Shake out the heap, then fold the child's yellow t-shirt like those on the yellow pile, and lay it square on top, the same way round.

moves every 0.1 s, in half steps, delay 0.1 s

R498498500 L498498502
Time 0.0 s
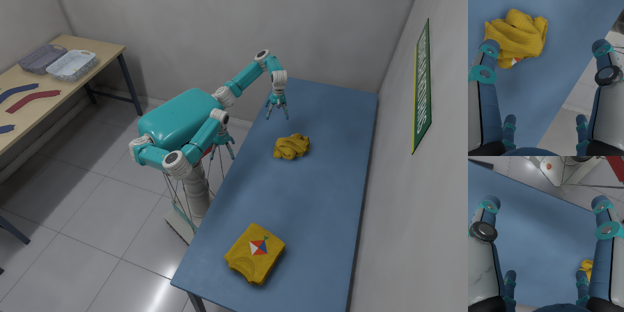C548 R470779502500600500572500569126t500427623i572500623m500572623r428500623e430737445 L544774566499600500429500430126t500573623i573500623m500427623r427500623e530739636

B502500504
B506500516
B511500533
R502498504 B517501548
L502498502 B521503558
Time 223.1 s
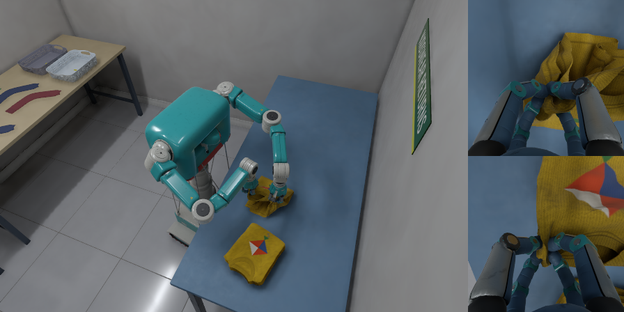C548 R503824472503600508540506408006t500489620i508500618m500509619r491500620e452783418 L537825457497600492408494461003t500509619i503500617m500493619r488500619e533763534

hold
R498504498 L498502498
R498512494498500500500 L498510494
R500522490496500500500 L496518490498500500500
R500528488496500502500 L496524486
R500536486494500502500 L496532484498500500500
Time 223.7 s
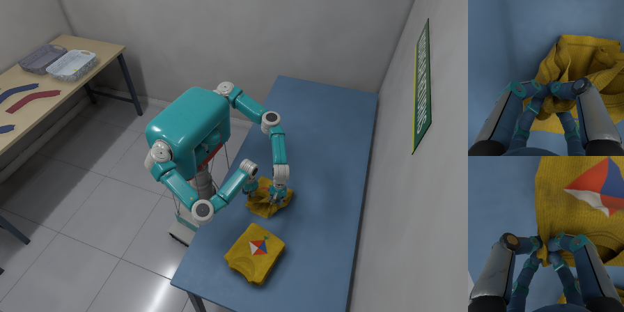C548 R503827471503600506540505408006t500489620i508500618m500509619r491500620e451784418 L537828456496600491408493461003t500509619i503500617m500493619r488500619e531765533

R500540482494500502500 L494534480496500500500
R498538482494500502500 L496532482
R500532484494502500500 L498528486498500500500
R500524490496500500500 L496520488
R498514494498500500500 L496512492498500500500
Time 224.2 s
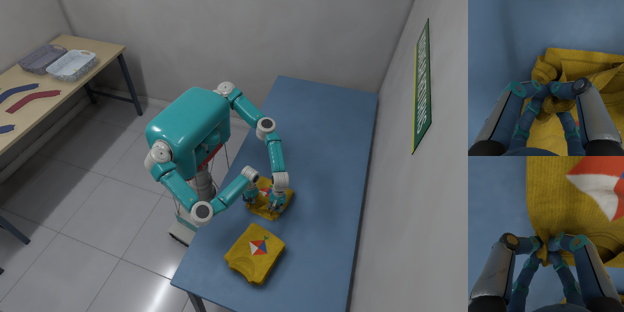C548 R503838466501600501539501408006t500489620i508500618m500509619r491500620e449787418 L536837452496599489408492461003t500509619i503500617m500493619r488500619e525770527

R498506498498500500500 L498504496
hold
L498498500
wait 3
Rt500517487i477500482m500476480r525500479
Rt500497498i500500498m500498497r502500496
Rt500477503i525500505m500524504r477500503
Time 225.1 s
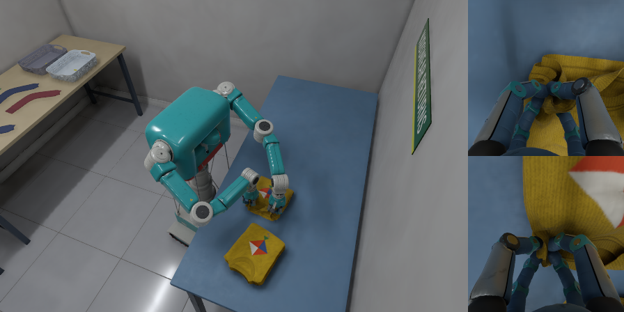C548 R503840466500600500539500408007t500489620i509500618m500509619r490500620e449788418 L536839450496599489408492461003t500509619i503500617m500493619r488500619e522772526

Rt500472503i531500505m500531504r470500503
Rt500475502i533500503m500532503r469500503
Rt500489500m500516501r484500501
Rt500497500i515500499m500505500r495500500
Rt500501500i509500500
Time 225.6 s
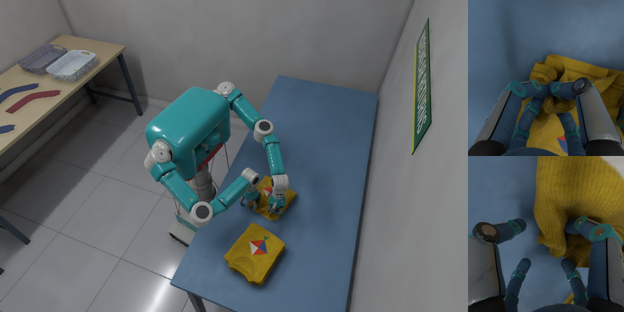C548 R503840466500600500539500408068t500459623i542500622m500541623r459500623e449788418 L536839450496599489408492461003t500509619i503500617m500493619r488500619e522772526

Ri505500500m500499500
Ri501500501
Ri499500501
Ri497500501
Ri496500500
Ri496500500
Ri496500500
Ri496500500
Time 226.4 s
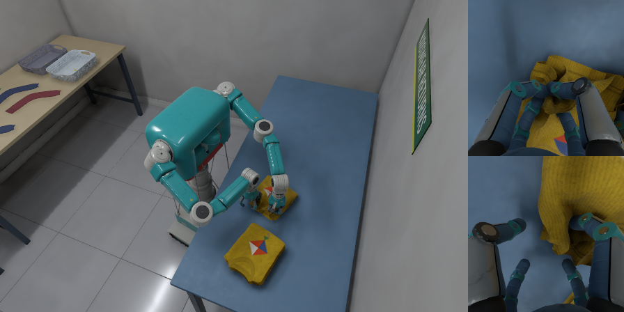C548 R504840466501600500539500408066t500460623i542500623m500540623r460500623e449788418 L536839450496599489408492461003t500509619i503500617m500493619r488500619e522772526

Ri496500500
hold
Ri497500500
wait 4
Ri500500501
R500496500
R500488500i501500500
R498480500
R500472502
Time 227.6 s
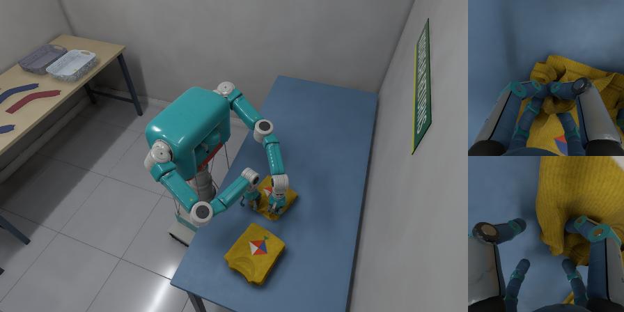C548 R504839465500600500539500408066t500460623i539500624m500540623r460500623e449788418 L536839450496599489408492461003t500509619i503500617m500493619r488500619e522772526

R504470502500500502500
R514478506
R522490506
R518502506
R510510504
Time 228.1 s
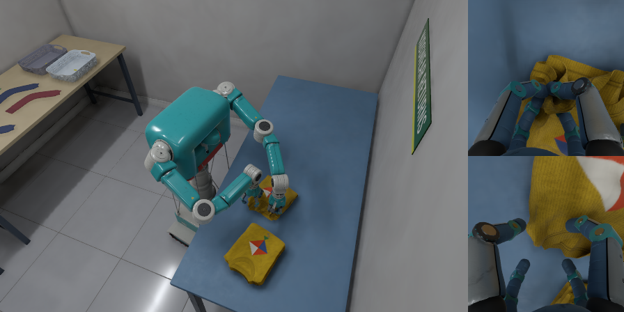C548 R507834466499600500539500408066t500460623i539500623m500540623r460500623e452785420 L536839450496599489408492461003t500509619i503500617m500493619r488500619e522772526

R504520500e502502502
R500528500e498508502
R498526500
R498520502
R498510502
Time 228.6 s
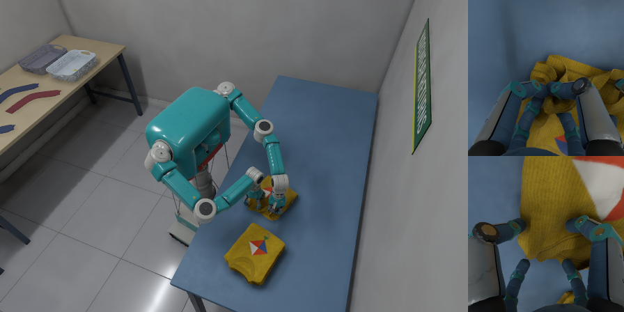C548 R508841466499600500539500408066t500460623i540500623m500540623r460500623e453787421 L536839450496599489408492461003t500509619i503500617m500493619r488500619e522772526

hold
R498500500
Ri501500500
hold
hold
hold
hold
hold
hold
hold
Ri501500501
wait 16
R496498502498502498500t500497500i504500500m500503500r498500500
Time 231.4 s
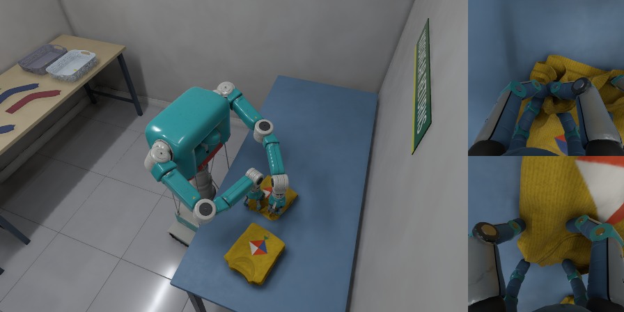C548 R508842466500600500539500408066t500460623i540500623m500540623r460500623e452788421 L536839450496599489408492461003t500509619i503500617m500493619r488500619e522772526

R494496502498502496500t500492500i510500500m500507500r493500500
R494494502496500494500i512500500m500507500
R494494502496500492500i511500500
R494498502496500490500
R494502502496500490500
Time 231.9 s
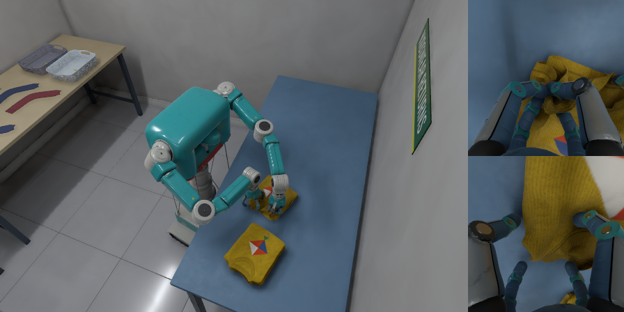C548 R507841467506600498539496408080t500453623i550500623m500547623r453500623e451788420 L536839450496599489408492461003t500509619i503500617m500493619r488500619e522772526

R496504502496500492500
R498504502498500494500i501500500
Ri499500500
hold
Ri498500500
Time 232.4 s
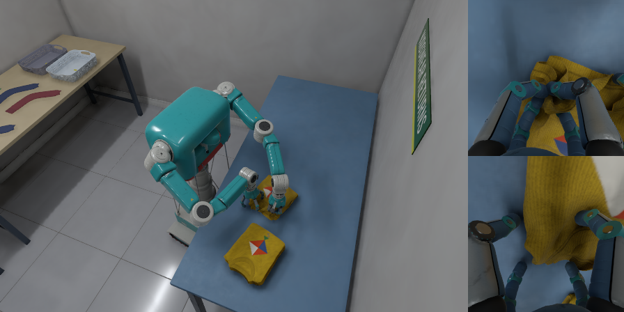C548 R507842467511599496538492408081t500452623i550500623m500547623r453500623e449789419 L536839450496599489408492461003t500509619i503500617m500493619r488500619e522772526

Ri498500500
Ri497500500
hold
Ri497500500
Ri497500500
R498502500
Ri497500501
R500504500
hold
R498502502
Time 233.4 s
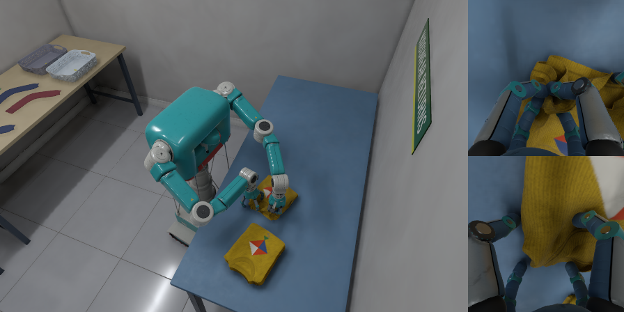C548 R507843467512599496538492408081t500452623i548500623m500547623r453500623e449789419 L536839450496599489408492461003t500509619i503500617m500493619r488500619e522772526

R498504500t500503500i496500500m500498500r502500500
R498504500t500505500i493500500m500493500r507500500
Rt500512499i482500498m500482498r518500498
Rt500500501i498500500m500500501r501500500
R498504500t500499500i498500500m500502500r498500500
Rr494500501
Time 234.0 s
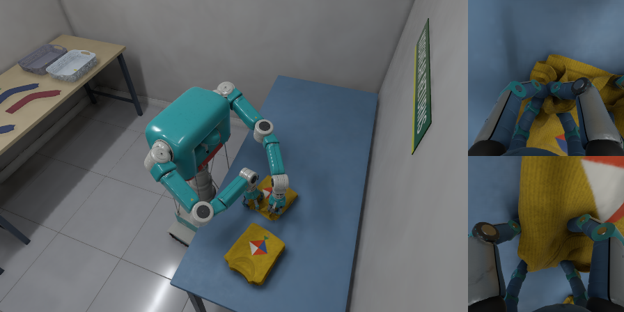C548 R507843467512599496538492408067t500459623i542500622m500539623r461500622e449789419 L536839450496599489408492461003t500509619i503500617m500493619r488500619e522772526

R498506500t500502500i498500501m500499500r500500501
Rt500506500i492500500m500490499r509500500
Rt500513498i482500497m500480496r519500497
Rt500517496i474500494m500475493r526500493
R496504500i479500495m500483495r517500495
Rt500504499i491500498m500495498r505500498
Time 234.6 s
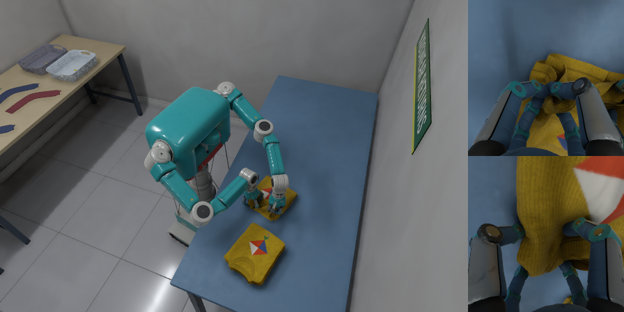C548 R508843467512599496538492408041t500470621i531500621m500525620r475500620e449790419 L536839450496599489408492461003t500509619i503500617m500493619r488500619e522772526

Rt500494502i506500503m500509503r490500504
Rt500488503i513500504m500516504r482500505
R498502502t500489503i514500504m500516504r483500504
Ri515500504
Rt500495501i514500503m500505501
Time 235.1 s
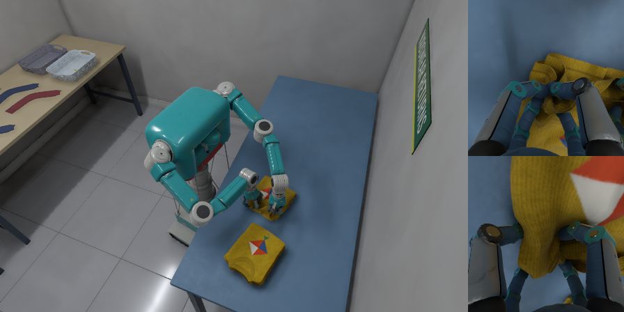C548 R507843466512599496538491408056t500465623i531500621m500535623r467500622e449790419 L536839450496599489408492461003t500509619i503500617m500493619r488500619e522772526

Ri512500503r496500501
R498504502t500500501i505500502m500498500r500500501
Rt500507499i491500499m500490498r508500499
Rt500515496i479500494m500480494r520500494
Rt500520493i471500490m500474490r527500490
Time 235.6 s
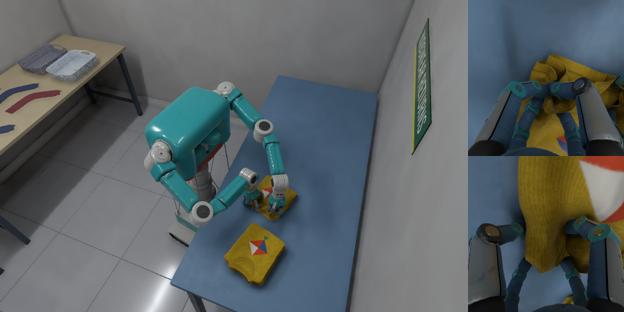C548 R507843467512599496538492408057t500464623i536500623m500535623r466500623e449789419 L536839450496599489408492461003t500509619i503500617m500493619r488500619e522772526

Rt500511497i482500496m500486496r514500496
Rt500499502i499500502m500502503r497500503
R498504502t500494504i507500505m500509505r489500506
Rm500507504
hold
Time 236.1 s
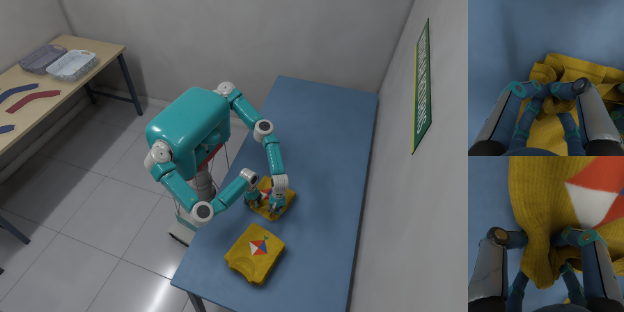C548 R508844466512599496538491408031t500477621i518500619m500521621r480500620e449790419 L536839450496599489408492461003t500509619i503500617m500493619r488500619e522772526

hold
Rm500502501
Ri507500504m500502501r499500501
Rt500497501i509500504m500504501r497500501
Rt500496501i510500504m500505501r495500501
Rt500496501i511500504m500505501
Rt500496501i512500504m500505501r495500501
R498504500t500496500i513500503r495500500
Ri514500503m500503500r495500500
Rt500499500i508500503m500500499r498500500
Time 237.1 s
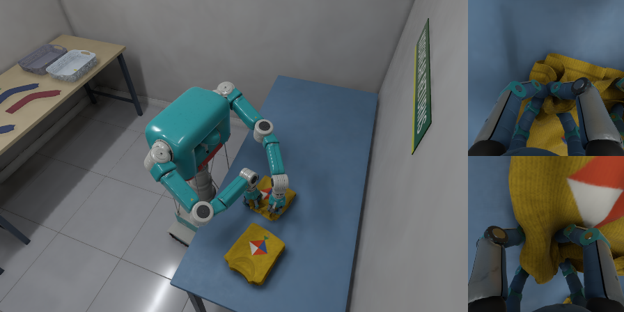C548 R507843466512599496538492408045t500471623i524500621m500530623r472500623e449790419 L536839450496599489408492461003t500509619i503500617m500493619r488500619e522772526

Rt500508498i494500499m500489496r511500497
R500504502t500518494i478500492m500475490r525500490
Rt500526487i466500481m500465480r536500480
Rt500522488i469500481m500470481r530500481
R496502502t500513494i480500489m500482490r515500492
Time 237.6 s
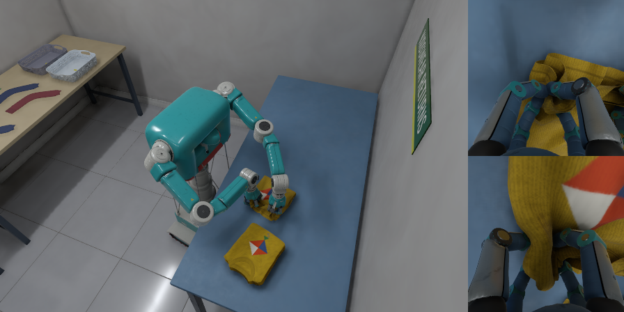C548 R508844466512599496538492408014t500485618i513500617m500512616r490500615e449790419 L536839450496599489408492461003t500509619i503500617m500493619r488500619e522772526

R496504502t500505499i488500496m500490497r506500499
Rt500501501i493500499m500496500r500500502
R498506502t500499502i496500500m500499501r498500503
Rt500499502i498500501m500500501r496500503
Rt500499501i499500501m500501501r496500502
R498504500t500499501i501500502m500502502r496500502
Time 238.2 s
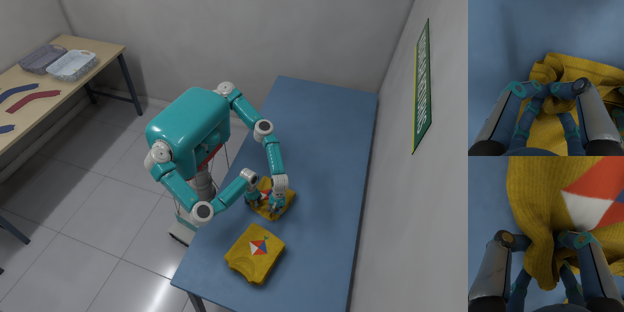C548 R508844466512599496538491408016t500484621i513500619m500513619r488500619e450790420 L536839450496599489408492461003t500509619i503500617m500493619r488500619e522772526

Rt500496502i508500504m500507504r493500504
R498506502t500501500i502500502m500500501r500500501
Rt500506498i495500499m500493497r508500497
Rt500509496i492500497m500489495r512500494
R498504502t500509496i491500496m500488494r512500494
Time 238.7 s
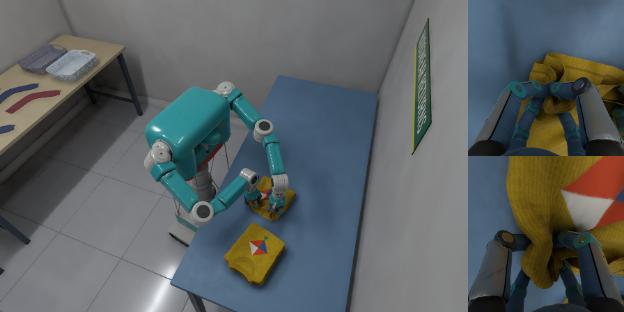C548 R508844466512599496538491408016t500484621i513500619m500514620r488500620e449790419 L536839450496599489408492461003t500509619i503500617m500493619r488500619e522772526

Rt500514492i482500490m500480488r518500489
R498506500t500518488i476500484m500475482r523500484
Rt500523484i469500476m500470475r527500477
Rt500522484i469500475m500469474r527500476
Ri469500475r527500476
Rt500522484
hold
hold
R498506500
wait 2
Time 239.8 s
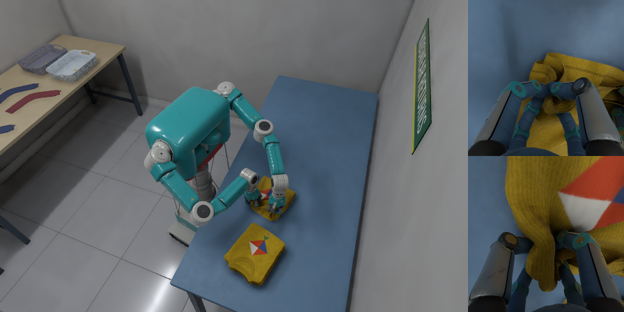C548 R508844466512599496538492408008t500489619i512500618m500510619r493500618e450790420 L536839450496599489408492461003t500509619i503500617m500493619r488500619e522772526

hold
hold
R498504500
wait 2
Ri469500475
hold
R498498502r528500476 L500492500
R498490502 L500486502500502502500
R500480504498498502500 L502480502
R502470506 L502476504
R504460508 L500468506
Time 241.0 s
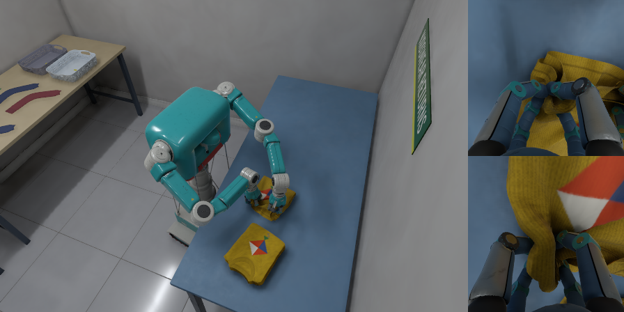C548 R508842466511599495538491408008t500489620i512500618m500510619r493500618e450789420 L536837451495599489408491462003t500509619i503500617m500493619r488500619e523770526

R504454510502500500500i468500475 L502464508502500500500
R506450512504500498500 L504462510504500498500
R506452514506500498500m500469473 L504464512
R506458514504500498500i468500474r528500475 L504468514502500498500
R506464514504498498500 L504474514
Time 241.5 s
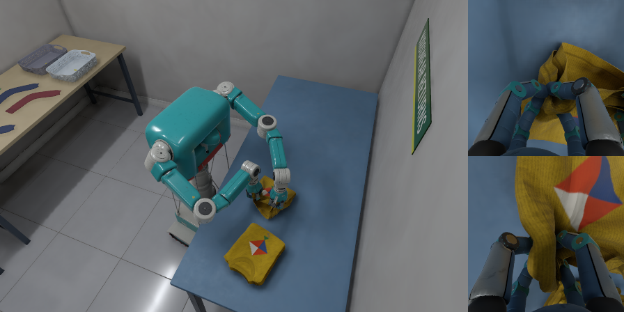C548 R510830469512599498539493408008t500489620i512500619m500510619r493500618e453784420 L537828452496599490408492462003t500508619i503500617m500493619r488500619e527765529

R504472512 L504480510502500500500
R502480508502500500500 L502484506
R502488504 L500490504
R500494502
hold
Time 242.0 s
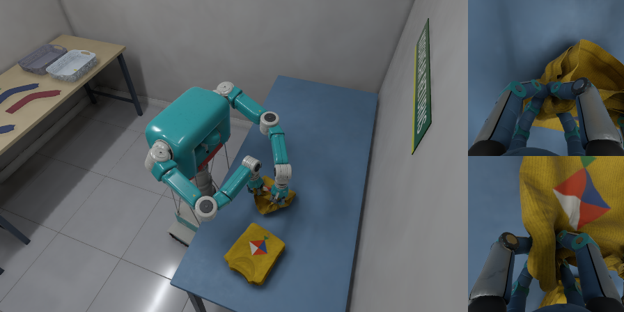C548 R511824471512599500539495408008t500489620i512500619m500510619r493500618e455782421 L538824455496600492408493462003t500508619i503500617m500493619r488500619e530763531

hold
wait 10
R502492504 L502492504
R506486510 L506486508500500498500
R508480516 L508480514
R512476518502500498500 L512474518502500498500
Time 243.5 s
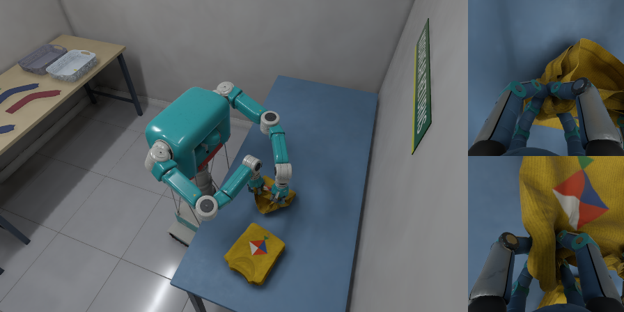C548 R512823472512599500539495408008t500489620i512500619m500510619r493500618e456781422 L539823455496600492408493462003t500508619i503500617m500493619r488500619e531762531

R518466524 L518466524502500498500
R522456530502500498500 L522456530502500496500
R528444536504500498500 L528444538502498496500
R532434538504500498500e534460532 L532432540504498496500
R536422540504500498500e536448536 L534422540504500494500
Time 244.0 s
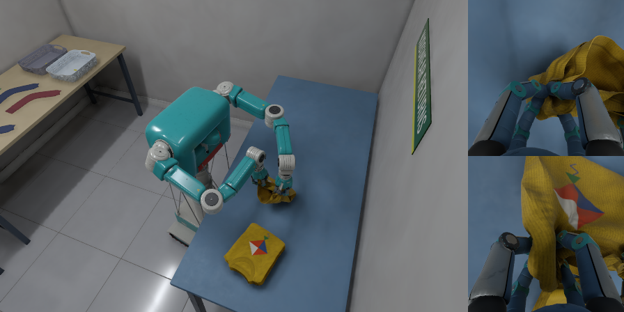C548 R518814479514599502539497408008t500489620i512500619m500510619r493500618e462776427 L545813462499600493408496461003t500508619i503500617m500493619r488500619e537756538

R538416540504498496500 L536416542504500494500
R536412538504498496500 L538412540504498496500
R534410532504498498500 L536412534502496496500
R532412528 L532414530502496496500
R528420524502496498500 L528420526
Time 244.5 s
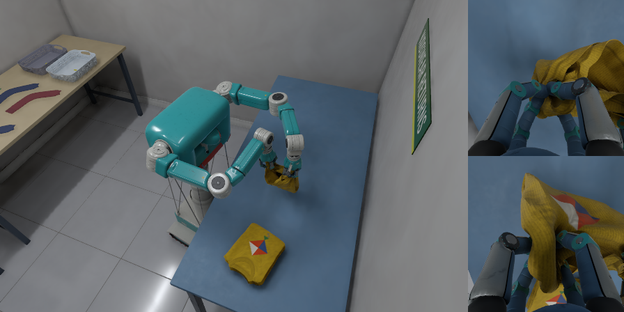C548 R528792489516599506540499409008t500489620i512500619m500510619r493500618e471761438 L555791473503600496409501460003t500508619i503500617m500493619r488500619e541744546

R522428518 L524428520502498498500
R518440512502498498500 L520440514502498498500
R514454508 L512454510
R510464506 L508464508502498498500
R504472506 L506474506
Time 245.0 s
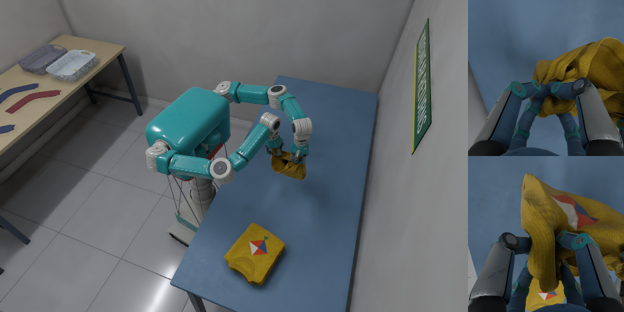C548 R534774493516598508543501409008t500489620i512500619m500510619r493500618e475749447 L561774478504600498409503458003t500508619i503500617m500493619r488500619e540735548

R502480504 L504482502
hold
L500494502
R498496500 L498496502
hold
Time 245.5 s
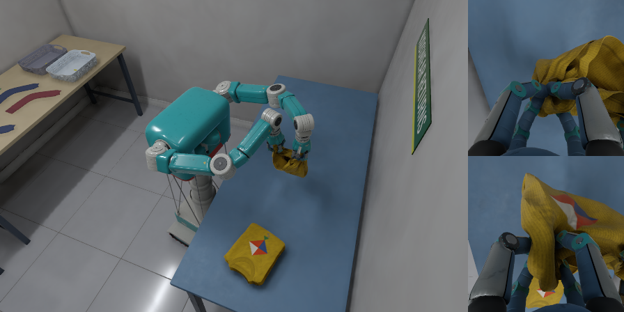C548 R536771494516598508543501410008t500489620i512500619m500510619r493500618e475747449 L563771478505600498410504458003t500508619i503500617m500493619r488500619e539733547

hold
hold
hold
hold
hold
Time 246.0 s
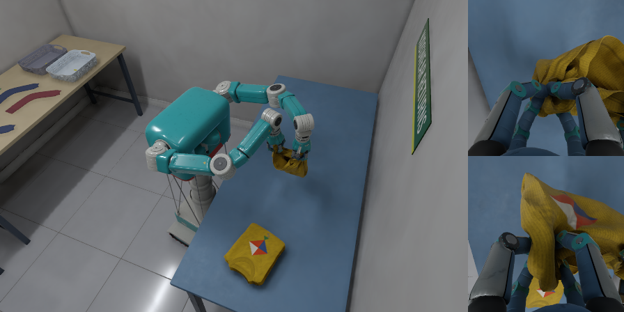C548 R536770494516598508543500410008t500489620i512500619m500510619r493500618e475746449 L563771478505600498410504458003t500508619i503500617m500493619r488500619e539733547

hold
hold
hold
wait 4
B498500496
B492500487
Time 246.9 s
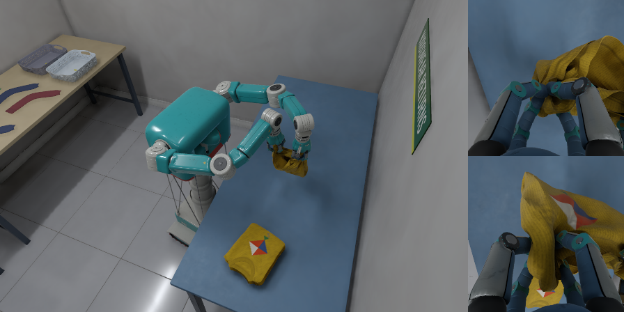C548 R536770494516598508543500410008t500489620i512500619m500510619r493500618e475746449 L563771478505600498410504457003t500508619i503500617m500493619r488500619e539733547

R496496504500498500500 B484500474
R492494504 L492494502 B477500462
L494494500 B471499450
R498498498 B465499438
R498498498500502500500 L498496500 B460498426
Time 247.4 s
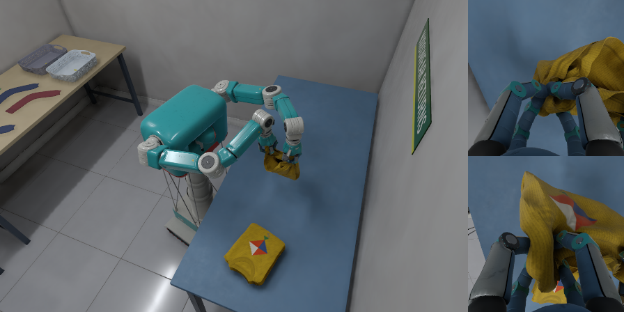C548 R524770491517598507535501406008t500489620i512500619m500510619r493500618e460746452 L550770473505600498406504466003t500508619i503500617m500493619r488500619e532733544

L494496502500502500500 B456497416
R496496504 L496496502 B454496406
B453495400
B453494397
R498498500 L500496500 B456492399
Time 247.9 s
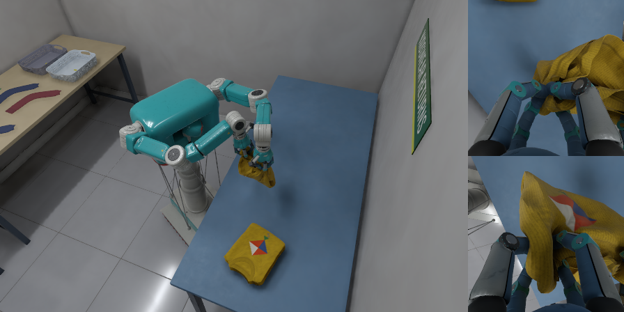C548 R495770488518598503512501401007t500489620i512500619m500510619r493500618e423747464 L515771464504600497401504489003t500508619i503500617m500493619r488500619e514733536

B459490404
R502498498 B463489409
B468487418
Li474500475 B473485426
B479483437
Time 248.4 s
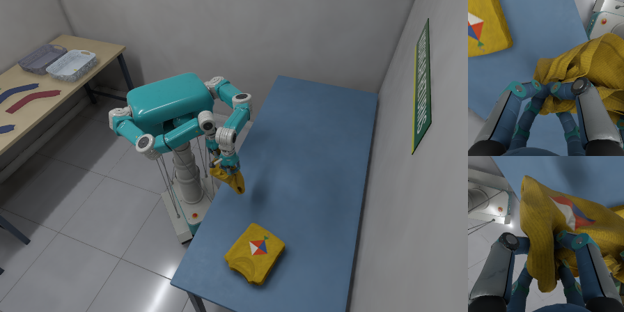C548 R465770488518598498488500401007t500489620i512500619m500510619r493500618e391747482 L480770460504600496401504513002t500508619i503500617m500493619r488500619e496733530

R502498500 L502498500 B487482449
B494481460
B503479473
R500500498 L500500498 B513478486
L502500498 B524478499
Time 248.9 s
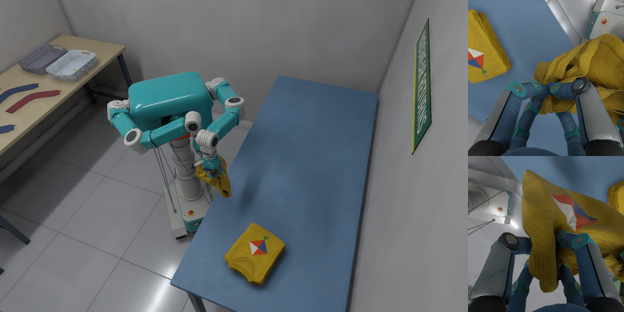C548 R451770484518598495474500404007t500489620i512500619m500510619r493500618e376747489 L461770454503600495404504527002t500508619i503500617m500493619r488500619e488733521

B534478503
B542478497
R498496500 B550477492
B556477488
B562477485
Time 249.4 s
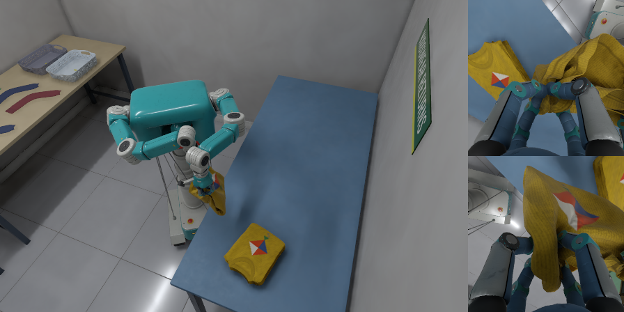C548 R447770460517598494465500406007t500489620i512500619m500510619r493500618e373747471 L454770429502600495407504536002t500508619i503500617m500493619r488500619e487733494

B565476482
B567476482
L498498500 B567475483
B565475485
B561474487
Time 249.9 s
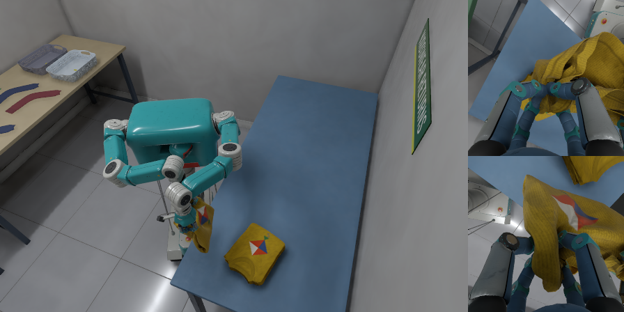C548 R437770418516598492452501413007t500489620i512500619m500510619r493500618e366747441 L440771387502600495413504549002t500508619i503500617m500493619r488500619e482733446

B557474490
B549473494
B541473499
B532472504
L502494506 B522472510
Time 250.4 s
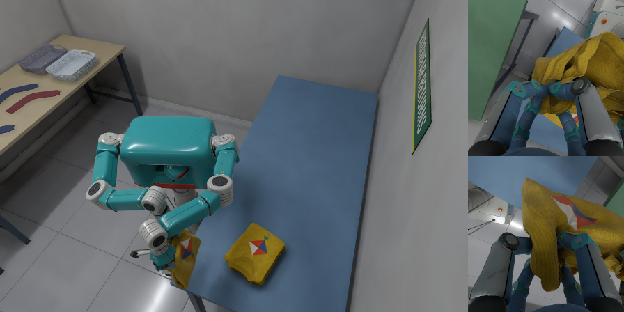C548 R425771385515598490442501419007t500489620i512500619m500510619r493500618e357747417 L425771354501600495419504559002t500508619i503500617m500493619r488500619e473733408

B511471516
R502496506 B503471523
L504494506498498500500 B499471529
B499472528
L500500500500500500500 B501474532
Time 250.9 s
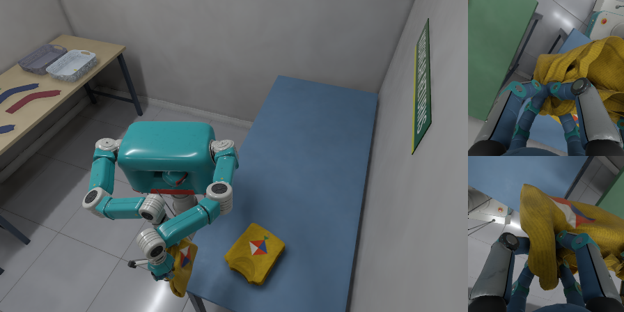C548 R427770379515598490443501418007t500489620i512500619m500510619r493500618e358747409 L427770348501600495418504557002t500508619i503500617m500493619r488500619e475733402

B503474545
B504476561
R506496506500498500500 L506494504 B504478571
B505480577
R502498500 B507483580
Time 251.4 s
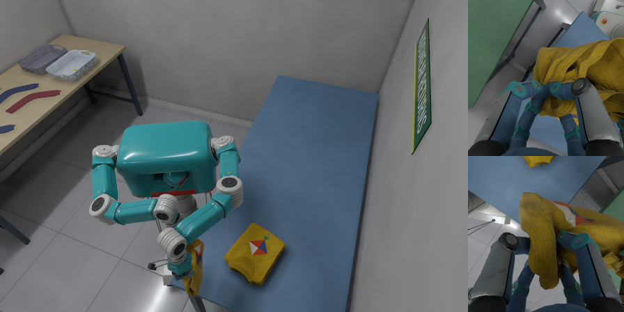C548 R441770380517598492456501410007t500489620i512500619m500510619r493500618e368747399 L446770349502600495411504545002t500508619i503500617m500493619r488500619e485733409

B509485587
L502498500 B510488594
B510491594
B511495593
B512499589
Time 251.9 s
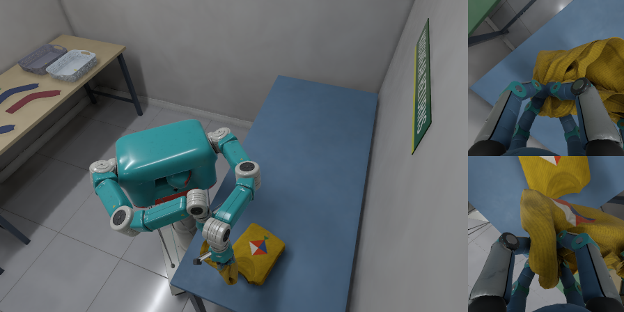C548 R468770387518598497482501402007t500489620i512500619m500510619r493500618e392747386 L480770359503600496402504519002t500508619i503500617m500493619r488500619e502733428

L500498500 B512502584
B512505578
B513508568
B512511557
Ri468500473 B511514545
